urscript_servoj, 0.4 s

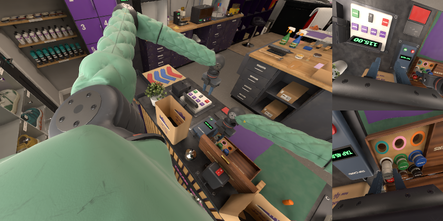R joints 75 9 -108 91 -85 72 82, 588 186 966, -34 1 -94, -3 -100 0, 29. L joints 105 64 -124 110 89 -68 44, 703 430 1133, 0 0 -100, 0 -100 0, 40. Torso joints 940. Base. Head 55 50. Camera 111 70 1694, 36 52 -77, 82 -57 -1
servoj([1.3135, 0.1500, -1.8785, 1.5878, -1.4907, 1.2601, 1.4395]) # right
rq_move(188) # right
servoj([1.8284, 1.1217, -2.1698, 1.9118, 1.5480, -1.1871, 0.7628]) # left
rq_move(163) # left
set_torso([0.940])
set_base([0.000, 0.000, 0.0000])
set_head([0.9592, 0.8722])

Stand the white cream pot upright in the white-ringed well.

servoj([1.3039, 0.1459, -1.8834, 1.5751, -1.4966, 1.2546, 1.4331]) # right
rq_move(195) # right
set_base([0.000, 0.000, -0.0001])
